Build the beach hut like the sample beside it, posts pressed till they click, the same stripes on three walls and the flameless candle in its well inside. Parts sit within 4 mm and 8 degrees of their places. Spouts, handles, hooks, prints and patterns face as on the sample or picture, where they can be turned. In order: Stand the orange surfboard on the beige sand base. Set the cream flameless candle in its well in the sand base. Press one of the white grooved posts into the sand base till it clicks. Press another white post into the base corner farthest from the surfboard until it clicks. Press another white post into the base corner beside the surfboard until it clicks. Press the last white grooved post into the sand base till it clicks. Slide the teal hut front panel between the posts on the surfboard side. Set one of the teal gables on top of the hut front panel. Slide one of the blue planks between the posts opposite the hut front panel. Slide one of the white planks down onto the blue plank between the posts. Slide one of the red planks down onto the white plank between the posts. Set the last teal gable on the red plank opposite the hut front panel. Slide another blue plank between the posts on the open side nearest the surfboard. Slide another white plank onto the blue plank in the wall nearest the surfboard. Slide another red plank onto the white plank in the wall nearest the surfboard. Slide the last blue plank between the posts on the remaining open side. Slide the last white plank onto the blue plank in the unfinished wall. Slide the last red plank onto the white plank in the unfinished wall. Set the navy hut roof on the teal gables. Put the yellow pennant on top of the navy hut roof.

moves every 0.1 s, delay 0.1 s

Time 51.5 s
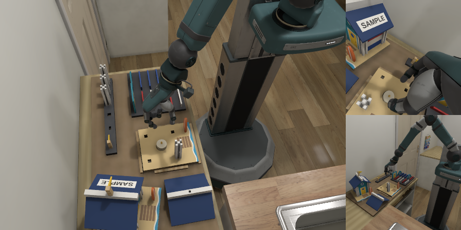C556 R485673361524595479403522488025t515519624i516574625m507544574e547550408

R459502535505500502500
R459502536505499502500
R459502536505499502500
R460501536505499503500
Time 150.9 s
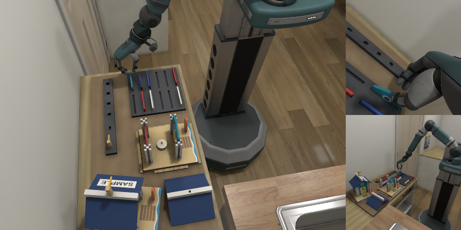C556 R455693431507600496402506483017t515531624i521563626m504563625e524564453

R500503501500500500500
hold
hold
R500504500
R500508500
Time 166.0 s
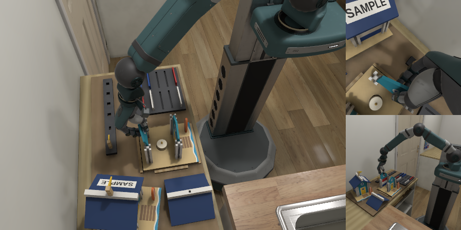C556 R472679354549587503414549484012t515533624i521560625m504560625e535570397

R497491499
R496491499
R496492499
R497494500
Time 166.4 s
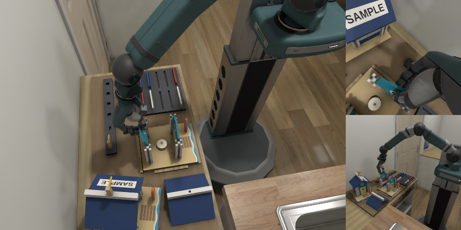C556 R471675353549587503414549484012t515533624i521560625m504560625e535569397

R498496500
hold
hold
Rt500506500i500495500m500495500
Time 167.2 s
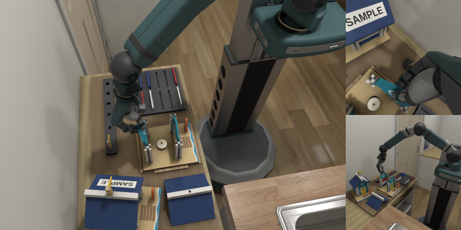C556 R470674353549587503414549484004t515536625i521555626m504555626e535569397

Rt500506498i500498499m500500499
Rt501509498m500501499
R500500500t501510498i500499499m500500499
hold
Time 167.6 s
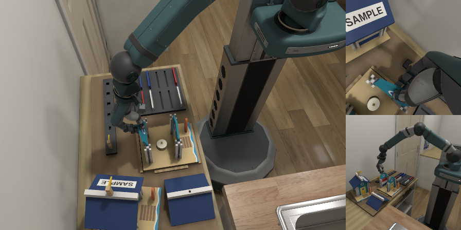C556 R470674353549587503414549484003t515537625i521555626m504555625e535569397

R499500500t500506499
R497501499502500497500m500497499
R494503498504501493500
R491503497505501491500
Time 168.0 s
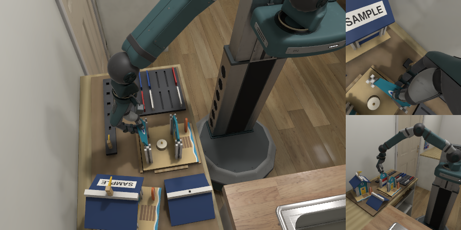C556 R470674353553584505417554486003t515536625i521554626m504554625e533573396

R491503497505500492500
R494504498503500495500m500499500
R497504499t501509497
R501503500
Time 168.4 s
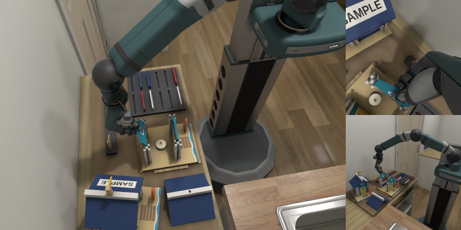C556 R468675352560579509421561489004t515534626i521552625m504553625e530581395

R503502501
R504502500500499500500
R504502500t500508498i500499499
Ri500498499m500499499
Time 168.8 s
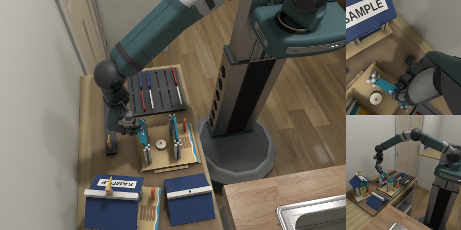C556 R469675353560580509421561488002t515536625i521553625m504553625e530579395

hold
hold
R505501501
R509501502
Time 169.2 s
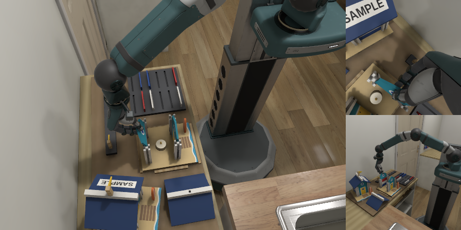C556 R470675353560580509421561488002t515536625i522553625m504554625e531578395

R511501502
R510501501500499500500
R509502501
R508502501
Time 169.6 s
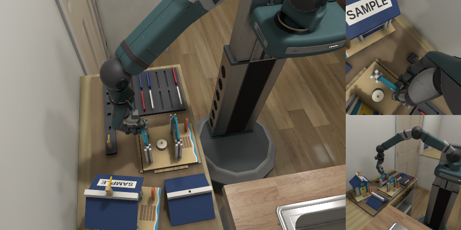C556 R473675353559580509421560487005t515535626i522554625m504556625e532575395

R507504501
R505505501
R504506501
R503504500t500507498i499497499m501497499
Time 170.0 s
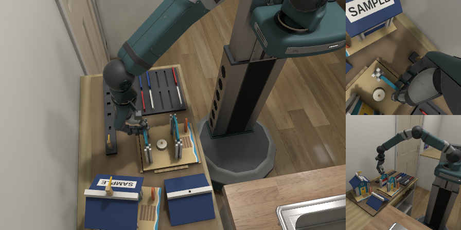C556 R473677353559580509421560487007t515534626i522554625m503557626e532575395

Rt500503500i500499500m500499500
Rt500499500i500501500m500502500
Rt500498500i500504500m499504500
Rt500496499i500506500m500506500
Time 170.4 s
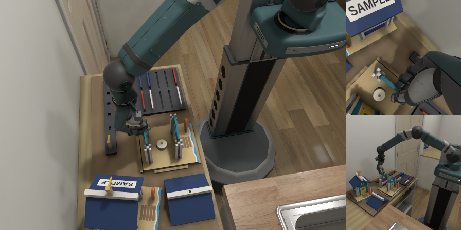C556 R474677353559580509421560487011t515530626i521555625m503558626e532575395

Rt500492498i500514500m500510500
Rt500493498i500515500
Rt500497499i500508500m501505500
Rt500501500i500501501
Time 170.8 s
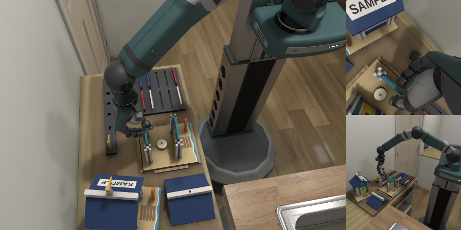C556 R474677353560580510421561487029t515524624i521569625m504567626e532575395

hold
Rt500502500i500498500
hold
hold
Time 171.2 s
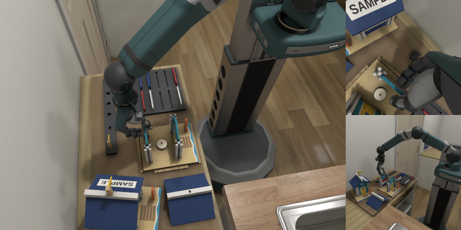C556 R474677353560580510421561487026t515526625i521567625m504567626e532575395

hold
hold
hold
hold
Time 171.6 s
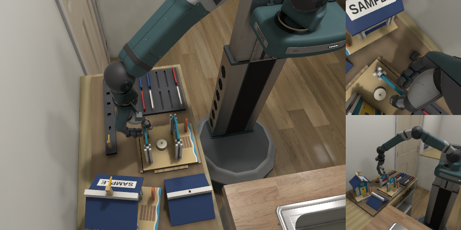C556 R474677353560580510421561487026t515526625i521567625m504567626e532575395

hold
hold
hold
hold
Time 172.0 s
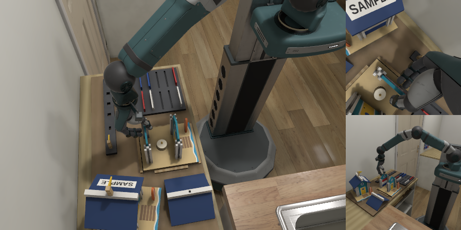C556 R474677353560580510421561487026t515526625i521567625m504567626e532575395

hold
R500492500
R500481500
R500466501
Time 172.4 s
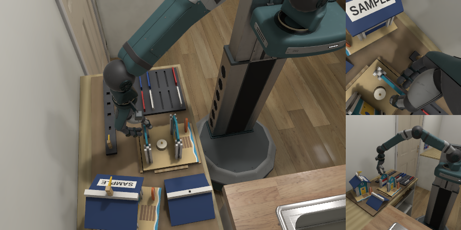C556 R474674353560580510421560487026t515526625i521567625m504567626e533573395

R500458505500500501500t500505500i500495500m500494500
R498464521498499503500
R496480537497499506500t500505500i500495500
R495502546496499508500t500504499m500499499
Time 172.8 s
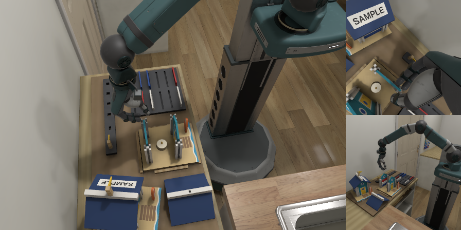C556 R473660362556583508419556485016t515531625i521562625m504562626e538561402

R495521547497499509500t500504499i500498499m500499499
R495530547497499510500t500501500i500499500
R495531548498499510500
R495530549499499510500i500501501m500500501
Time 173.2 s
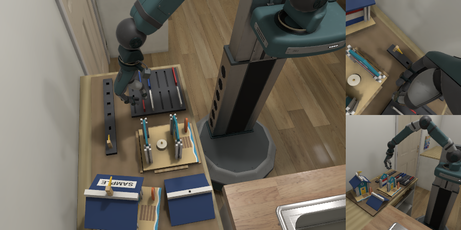C556 R471671381543590505412543482013t515533624i521561625m504561625e538556411

R495530548499500510500
R495531548500500510500
R495531548501500511500
R495531549501500511500
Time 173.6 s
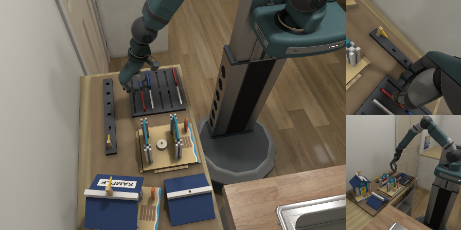C556 R468684401529595505406530482014t515533624i521561626m504561626e535558419

R495530549502500511500
R495528547503500510500
R496527544503501509500
R496522539503501508500
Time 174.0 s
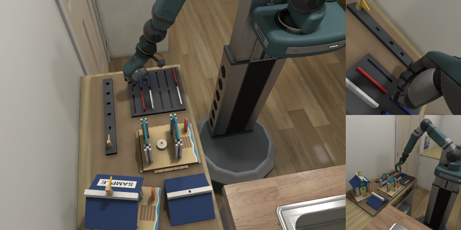C556 R466697421515598508403517483014t515533624i521561626m504561626e529563428

R497518533503501507500
R498513525503500506500
R499508517502500504500
R499504509
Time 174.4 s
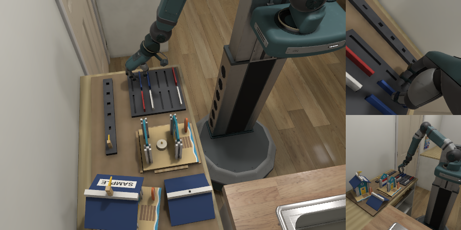C556 R464703431507599512402509484014t515533624i521561626m504561626e526568433

hold
hold
hold
R500505500
R500510500
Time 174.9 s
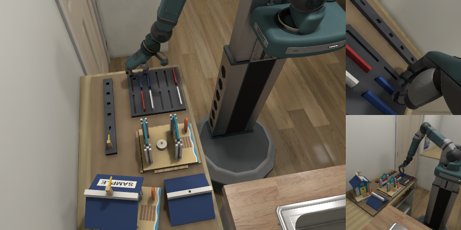C556 R464704432507599512402509485014t515533624i521561626m504561626e525569434

R500512500
R500510500
R500506500
hold
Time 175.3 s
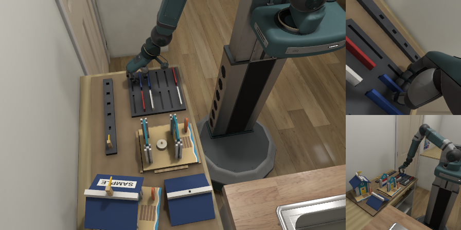C556 R464708432507599512402509485014t515533624i521561626m504561626e524572434

R500500500
Rt500505500i500494500m500494500
hold
Rt500505500i500493499m500494499
Rt500505500i500493499m500494499
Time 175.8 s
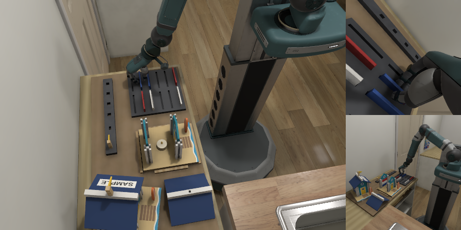C556 R464708432507599512402509485005t515536624i521557626m504557626e523572434

Rt500501499i500498499m500499499
Rt500503498i499498499
hold
Rt500503499
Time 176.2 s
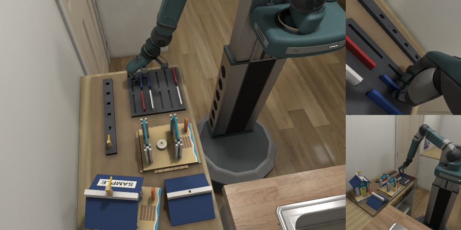C556 R464708432507599512402509485004t515537624i521555625m504555625e524572434

Rm500499500
hold
hold
R500493500
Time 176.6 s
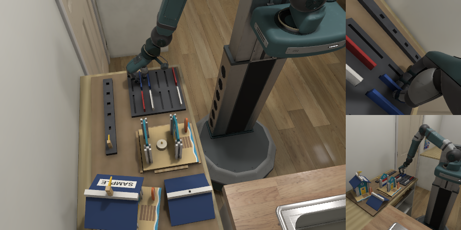C556 R464708432507599512402509485003t515537624i521555625m504556625e524572434

R500485500
R502476496498503498500
R503470492495506497500
R505466487493510495500
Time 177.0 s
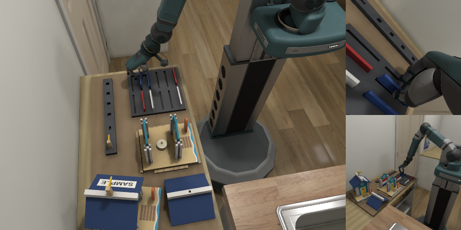C556 R465700431509599510401510487003t515537624i521555625m504555625e528565433

R505465483491513493500
R506465480491514493500
R507466480491515493500
R507466480491515492500
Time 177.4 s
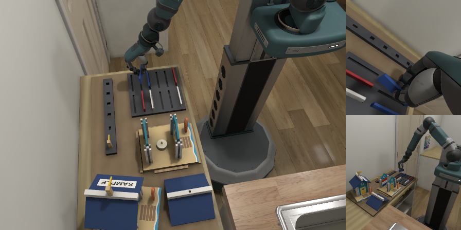C556 R467686423518598495402518504003t515537624i521555625m504555625e536554430

R506466479492515492500
R506465479492516492500
R507465479493516492500
R507465478494516492500
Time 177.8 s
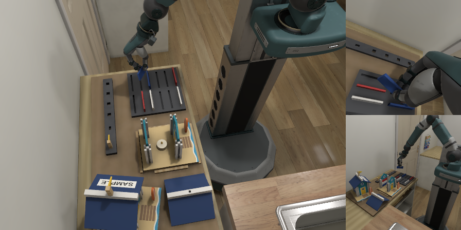C556 R470671414525594478408530524003t515537624i521555625m504555625e545546428

R507465478494516492500
R507464478495516491500
R508465478496516491500
R508469477496516492500
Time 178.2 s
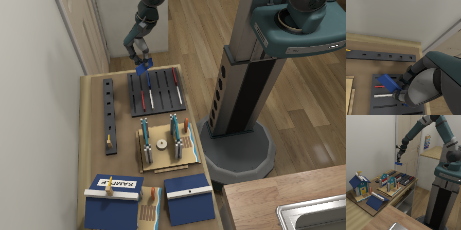C556 R474656405529588464420544542003t515537624i521555625m504555625e552541425

R507475477497516492500
R508485477498516491500
R508496477498517491500
R508510477499517492500
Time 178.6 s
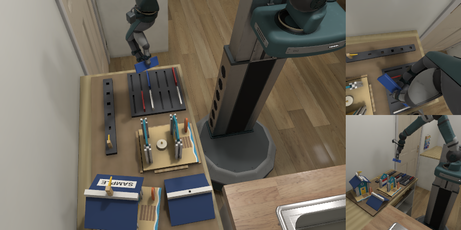C556 R477646395529583453438554557003t515537624i521555625m504555625e555540422

R508521477500516492500
R508531478501516493500
R507536478501515493500
R508539478502515494500
